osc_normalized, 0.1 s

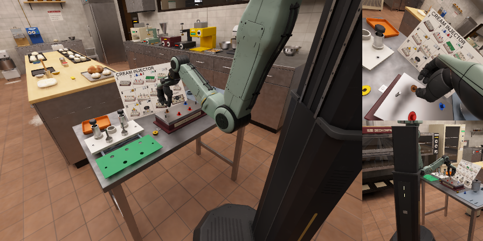R 450 -360 121, 0 0 -100, 75 -66 0, 24, tips 20 34 149, 31 78 150, 8 77 150, -14 48 80. Base. Camera 211 472 535, 16 -83 -53, -99 -15 -6

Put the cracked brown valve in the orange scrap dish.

[-0.004, 0.000, -0.060, 0.000, 0.000, 0.000, 0.58, 0.000, 0.000, 0.000, 0.000, 0.000, 0.000, 0.000, 0.000, 0.000, 0.000, 0.000, 0.000, 0.000, 0.000, 0.000]
